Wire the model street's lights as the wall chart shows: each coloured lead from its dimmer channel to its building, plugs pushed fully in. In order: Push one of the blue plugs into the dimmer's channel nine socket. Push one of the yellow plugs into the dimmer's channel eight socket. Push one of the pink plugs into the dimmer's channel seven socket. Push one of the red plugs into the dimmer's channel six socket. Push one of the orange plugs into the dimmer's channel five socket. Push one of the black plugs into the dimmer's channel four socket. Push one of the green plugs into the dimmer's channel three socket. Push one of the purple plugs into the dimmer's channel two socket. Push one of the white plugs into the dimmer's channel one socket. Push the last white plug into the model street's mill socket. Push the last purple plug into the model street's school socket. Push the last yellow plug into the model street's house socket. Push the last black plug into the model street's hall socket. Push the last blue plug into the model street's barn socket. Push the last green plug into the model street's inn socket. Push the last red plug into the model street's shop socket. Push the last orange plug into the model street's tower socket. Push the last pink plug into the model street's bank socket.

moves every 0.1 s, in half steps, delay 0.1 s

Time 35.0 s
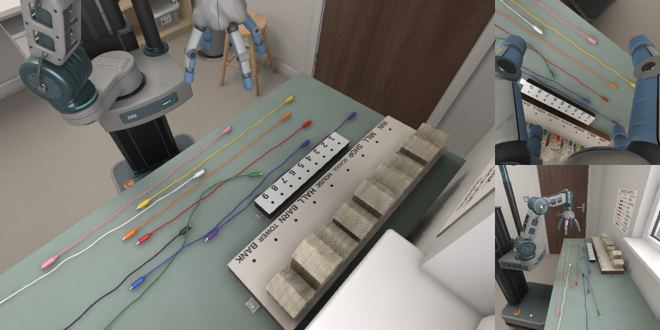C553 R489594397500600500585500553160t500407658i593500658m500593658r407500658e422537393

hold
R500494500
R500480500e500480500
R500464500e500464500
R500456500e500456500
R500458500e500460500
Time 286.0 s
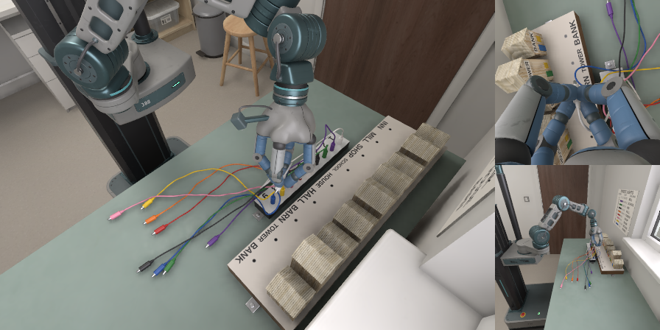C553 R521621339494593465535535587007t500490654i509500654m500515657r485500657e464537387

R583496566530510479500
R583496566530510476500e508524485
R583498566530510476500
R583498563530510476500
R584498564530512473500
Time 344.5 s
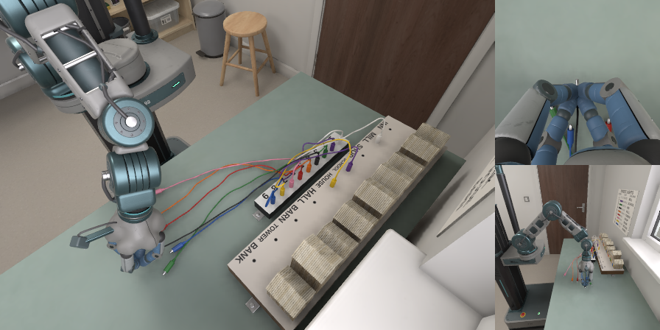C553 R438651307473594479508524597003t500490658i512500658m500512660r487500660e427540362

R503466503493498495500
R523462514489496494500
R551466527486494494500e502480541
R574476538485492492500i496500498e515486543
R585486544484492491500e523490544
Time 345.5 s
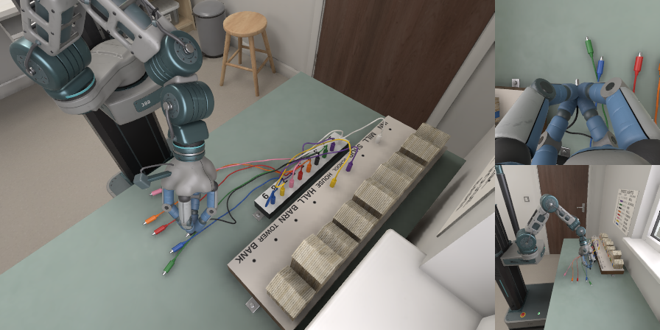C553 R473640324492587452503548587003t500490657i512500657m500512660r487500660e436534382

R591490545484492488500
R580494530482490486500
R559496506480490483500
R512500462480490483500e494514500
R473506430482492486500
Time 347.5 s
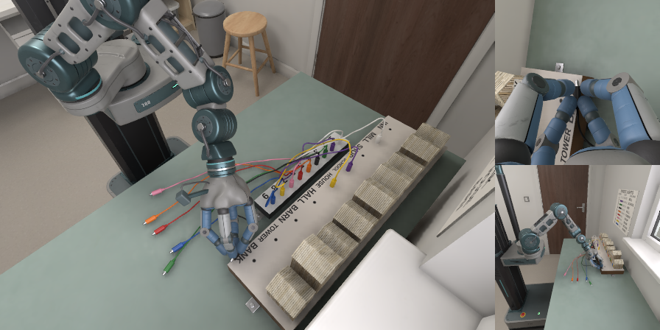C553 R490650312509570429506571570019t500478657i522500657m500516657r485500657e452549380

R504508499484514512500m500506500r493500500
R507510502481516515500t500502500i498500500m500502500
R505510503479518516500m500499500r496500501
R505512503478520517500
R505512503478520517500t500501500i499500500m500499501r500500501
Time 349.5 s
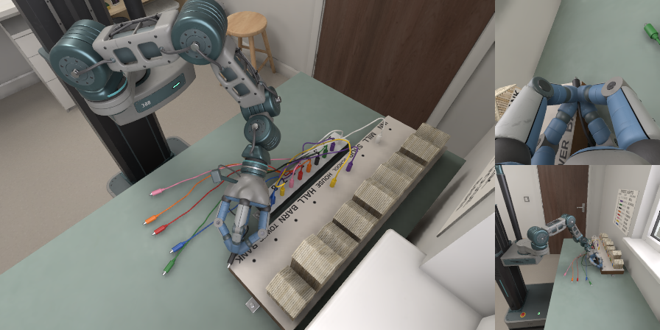C553 R491651312475543414502590544000t500493653i508500653m500511656r490500655e479571389

R490482507506496495500
R485476511507494493500
R487474512509492495500
R487476509509492495500
R487482506509494495500
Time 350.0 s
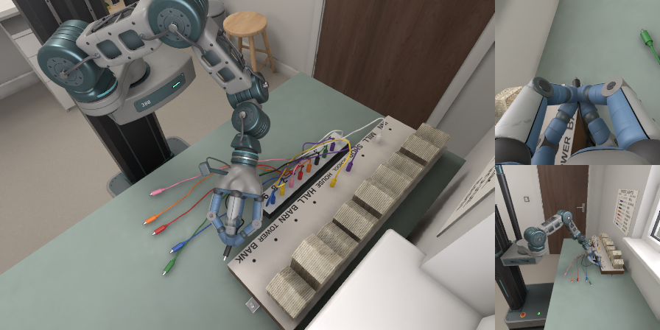C553 R488645315482550415504586550000t500493653i508500653m500512656r490500655e469560390

R493490504506496495500
hold
R503498500
hold
R500500500
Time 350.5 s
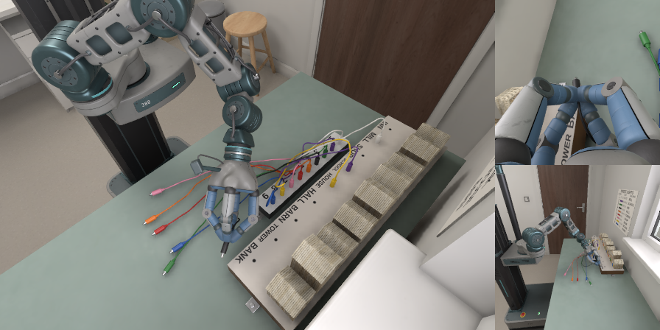C553 R488644316485553416505585553000t500493653i508500653m500512656r490500655e466556389

R500498500501500501500
R500482500504502504500
R494466500508504509500
R469468495513506515500
R441478488519508518500t500508496i484500490m500478486r520500488
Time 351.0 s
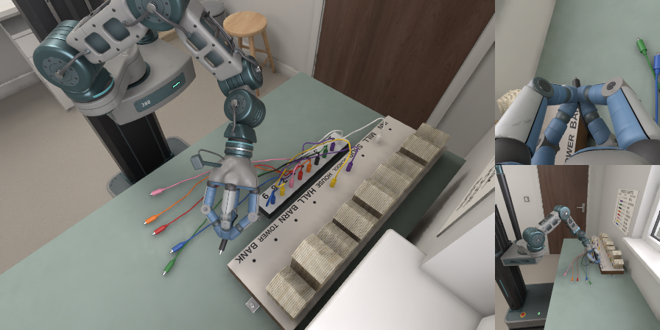C553 R485639315480556420501582558000t500493653i508500653m500512656r490500655e464551388

R415488482524508521500t500507496i486500491m500479487r518500489
R398496481526510523500t500509495i483500489m500476485r522500486
R392498481526510523500t500511493i480500486m500473482r525500483
R393498480527510524500t500513492i477500484m500470479r527500481e451482463
R393500480528510523500
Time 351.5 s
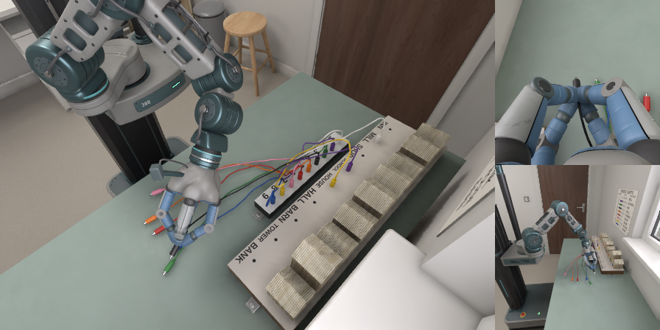C553 R458637311460567437491565575000t500493653i507500653m500511656r490500655e451543379

R398508482527510521500r527500481
R419538487522508515500
R445568490515506511500i477500483
R473574494
R494566500
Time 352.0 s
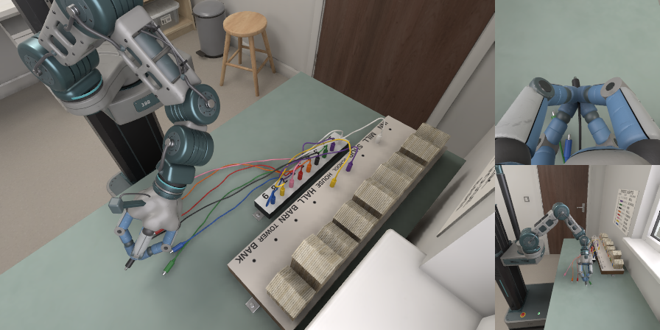C553 R439649308448571452488550586000t500493653i507500653m500511656r490500655e449548369

R500552503500500500500
R500540500e506532495
R500528500t500511493i480500486m500473481r525500483e504522496
R499518501t500508495i484500489m500477485r521500487e503514497
R501510501t500502498i492500494m500485490r513500492e500508500
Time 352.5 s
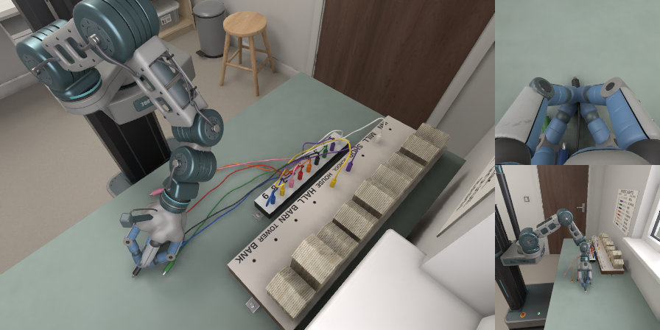C553 R439659308448571452488550586000t500493653i507500653m500511656r490500655e452556367

R500504500t500491502i506500501m500500498r498500499e500502500
Rt500483504i516500504m500512501r487500502
Rt500483505i517500505m500513502r485500503
Ri513500503m500512502
Rt500497501i505500501m500509502r491500502
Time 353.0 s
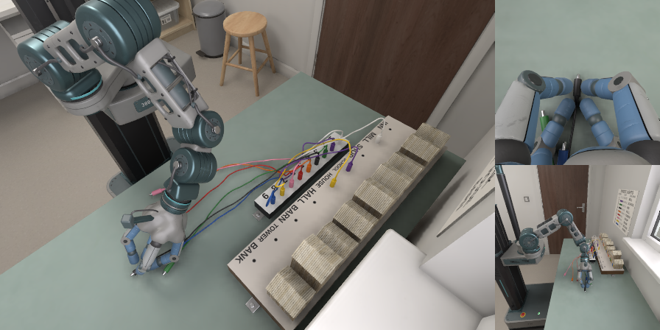C553 R439659308448571452489550586025t500476657i523500657m500520656r480500656e452556367

Rm500508502r492500502
Rm500509503r491500503
Rm500509503r491500503
R501502501m500509503r491500503
Rm500510504r490500504
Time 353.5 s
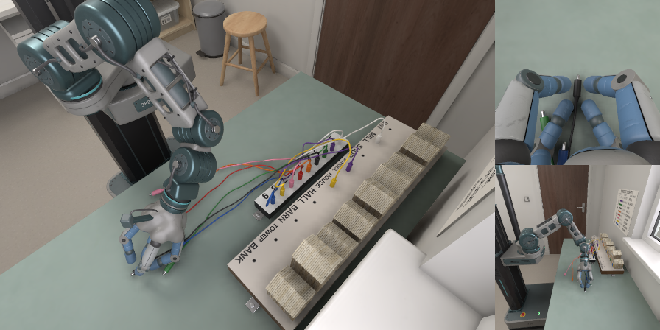C553 R439659308448571452489550586028t500475658i525500658m500522656r478500656e452555367

R501502499
R501500499m500510504r490500504
R500498500
R501488501
R501476501t500502500i499500500m500502501r498500501
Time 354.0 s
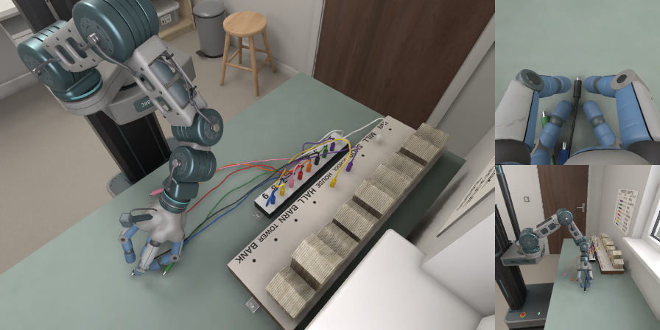C553 R439657308448571452489550586035t500475658i525500658m500529659r471500659e451554367

R500462500t500506497i491500496m500488495r512500495
R500456500t500513494i480500490m500474488r526500488
R500470500t500501500i498500500m500495499r505500499
Rt500502500i497500499m500495498r505500498
Rt500493503i509500505m500508504r492500504
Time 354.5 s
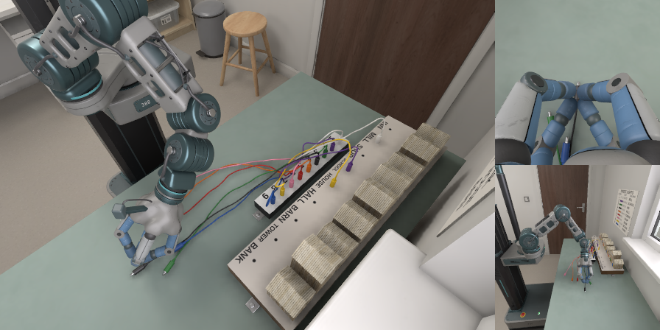C553 R439650308448571452488550586015t500482655i515500654m500516654r485500654e449549369

Rt500502499i497500499m500496498r504500498
Rt500497501i504500502m500504502r496500502
R503498503504500496500t500504499i495500498m500496498r504500498
R508496506508500491500t500507497i490500495m500490495r510500495
R511492512514500485500
R516492515518500481500t500495503i508500504m500508504r492500504
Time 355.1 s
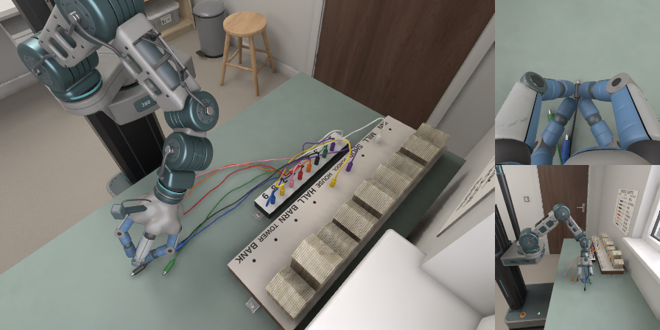C553 R440649309451575455491547588007t500486654i511500653m500512653r489500652e445545369

R519490518523500477500
R519490518523500474500
R516490515520500477500r496500502
R513492512517500483500
R512496511513500488500
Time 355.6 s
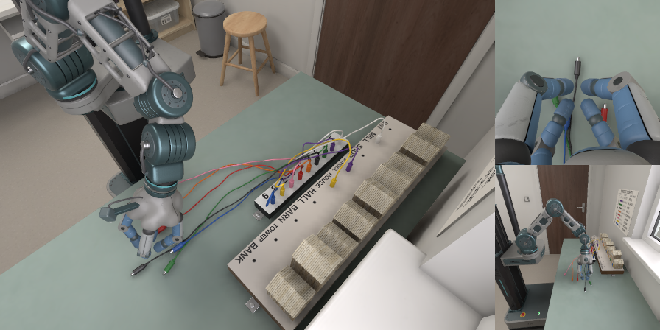C553 R445647314468590470498531595022t500480658i520500657m500520657r480500657e433537369

R508496506510500491500
R505498503506500492500
R503498503505500493500
R503500503
R501500501
